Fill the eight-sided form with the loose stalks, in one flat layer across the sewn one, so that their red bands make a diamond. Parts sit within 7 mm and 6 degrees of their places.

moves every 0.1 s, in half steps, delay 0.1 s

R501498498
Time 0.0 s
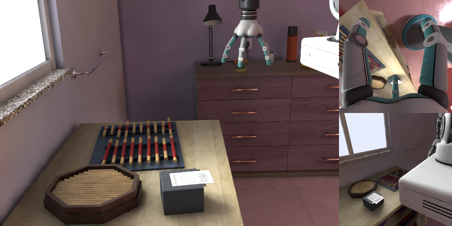C518 R571574614500600500514500401158t500410647i585472647m553573647r447573647l415472647e605440550

B501496500
B502487500
B504475500
B507462500
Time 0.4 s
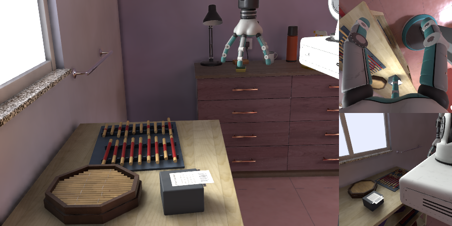C518 R570574616500600500514500401158t500410647i585472647m553573647r447573647l415472647e605440552

B509451499
B510444499
B511439500
B511437500
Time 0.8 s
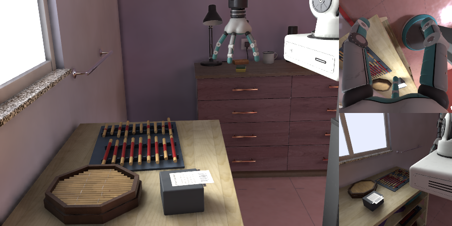C518 R564574638500600500514500401158t500410647i585472647m553573647r447573647l415472647e599440571

B511437499
B511441499
B510447500
R501498496 B508455500
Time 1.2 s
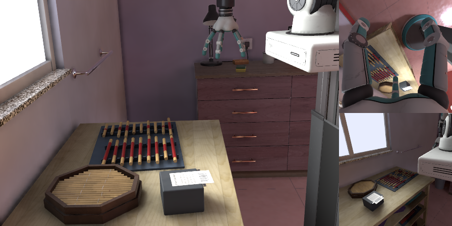C518 R555574664500600500514500401158t500410647i585472647m553573647r447573647l415472647e590440597

B506465500
B504477500
hold
hold
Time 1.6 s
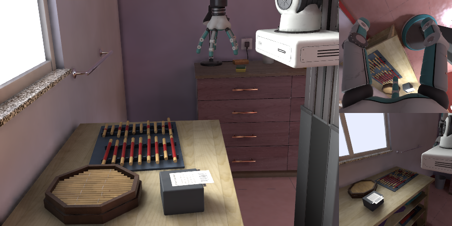C518 R551574677500600500514500401158t500410647i585472647m553573647r447573647l415472647e586439612

hold
hold
hold
hold
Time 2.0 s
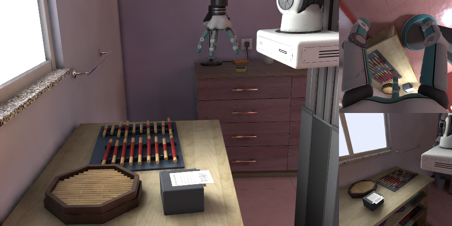C518 R551574675500600500514500401158t500410647i585472647m553573647r447573647l415472647e586440612

hold
hold
hold
R501500498
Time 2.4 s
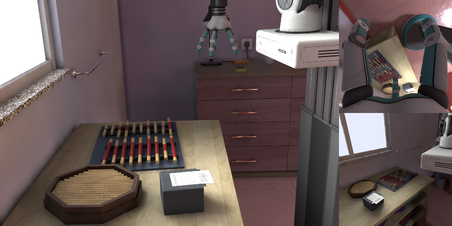C518 R551574676500600500514500401158t500410647i585472647m553573647r447573647l415472647e585440612

R501510498e500510500
R501522498e500524500
R501536498e500536500
R500544500e499544504
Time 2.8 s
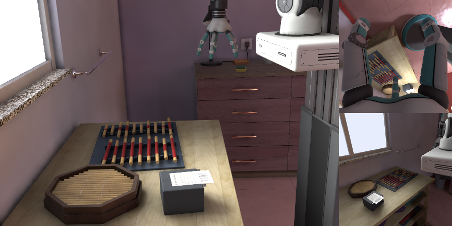C518 R551578676500600500514500401158t500410647i585472647m553573647r447573647l415472647e585442613

R501552498e496546505
R501546498e499544504
R501540498e500542500
R502538501e501540498
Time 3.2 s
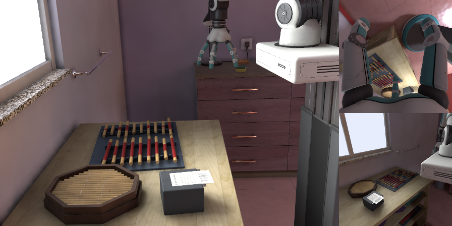C518 R551588676500600500514500401158t500410647i585472647m553573647r447573647l415472647e585452614

R502540499e500542500
R501540498e500542500
R501538498e501542498
R500540500e500542500
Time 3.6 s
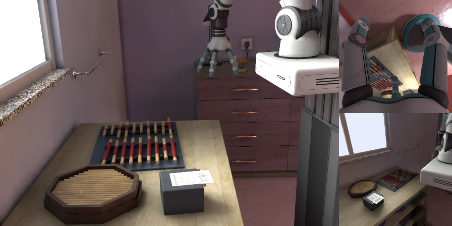C518 R551597676500600500514500401158t500410647i585472647m553573647r447573647l415472647e585461613

R500540500e500542500
R501540498e500542500
R501538498e501540498
R501538498e501540498
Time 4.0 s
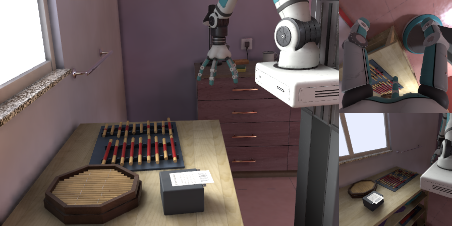C518 R551606676500600500514500401158t500410647i585472647m553573647r447573647l415472647e585470613

R501532498e504538495
R501520498e504530493
hold
hold
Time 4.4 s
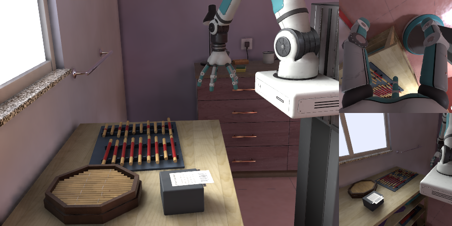C518 R551612676500600500514500401158t500410647i585472647m553573647r447573647l415472647e585477612

hold
hold
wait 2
Ri505498498l495498498
Ri514496493l486496493
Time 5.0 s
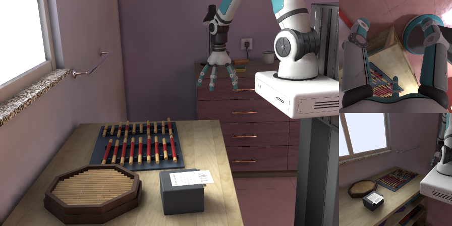C518 R551612676500600500514500401158t500410647i585472647m553573647r447573647l415472647e585478612

Ri518494490l482494490
Ri521493486l479493486
Ri517495487l483495487
hold
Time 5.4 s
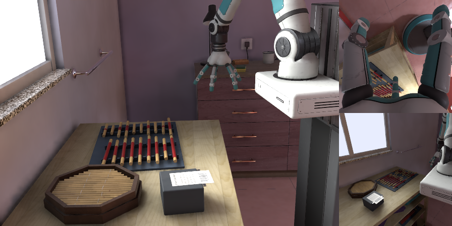C518 R551612676500600500514500401158t500410647i602467638m553573647r447573647l398467638e585478612

hold
Ri502499498l498499498
R497500497t500502500m499498500r501498500
R482502491500504500500t500505500m497496500r503496500
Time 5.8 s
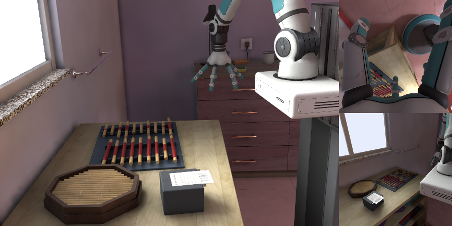C518 R551612676500600500514500401158t500410647i613464629m553573647r447573647l387464629e585478612

R466504482500508500500t500509500m495493500r505493500
R451506475500518500500t500510500m494492500r506492500
R442506471500528500500t500510500m494491500r506491500
R437506467500534500500t500508500m494491500r506491500
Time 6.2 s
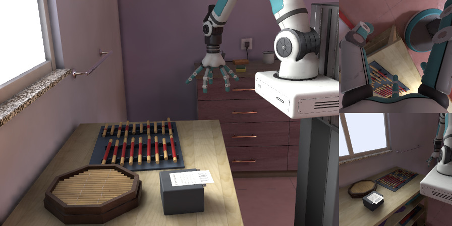C518 R543613672500600500504500400143t500420647i613463629m547564647r453564647l387463629e582478612

R437506467500534500500t500506500m494491500r506491500
R438506470499532502500t500505500m493491500r507491500
R438506470499532502500t500506500m493491500r507491500
R438506470500534500500t500507500m493491500r507491500
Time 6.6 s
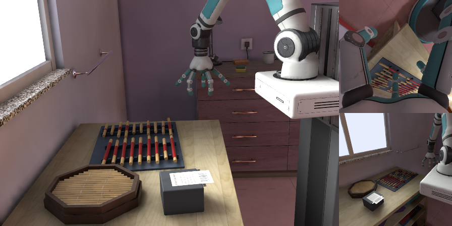C518 R529615666500600500479500402121t500429647i613463629m539554647r461554647l387463629e576480611

R439506468500534500500t500508500m493491500r507491500
R440506468499534502500t500508500m493491500r507491500
R440506470501532502500t500508500m493491500r507491500
R438508470500532500500t500508500m493490500r507490500
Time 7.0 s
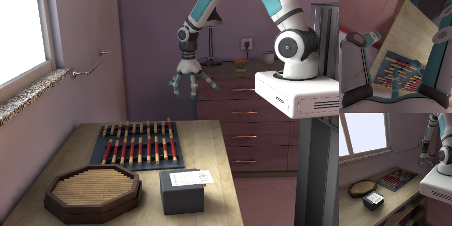C518 R516616659500600500455500411097t500438647i613463629m532544647r468544647l387463629e570482610

R438506470500534500500t500508500m493490500r507490500
R438506470499534502500t500509500m493490500r507490500
R440506470499532502500t500510500m493490500r507490500
R440506468500532500500t500511500m493490500r507490500
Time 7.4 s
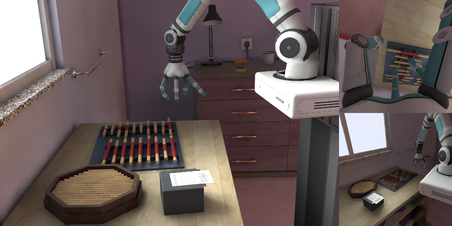C518 R502618653500600500435500424072t500448647i613463629m524533647r476533647l387463629e562485609

R439506468500534500500t500511500m493490500r507490500
R438506470499534502500t500511499m493490499r507490499
R440506470499532502500t500511499m493490499r507490499
R440506470499532502500t500512500
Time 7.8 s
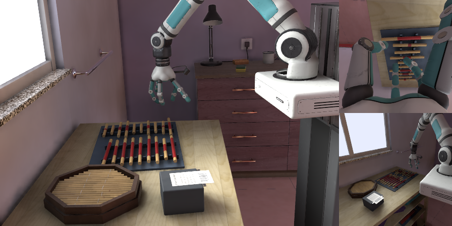C518 R488620646501600500418500443045t500461647i613463629m516521647r484521647l387463629e555490607

R440508468500534500500t500512500
R440508470500534500500t500511500m497496500r503496500
R440510470499532502500t500511500
R442514471499532502500t500502500m499499500r501499500
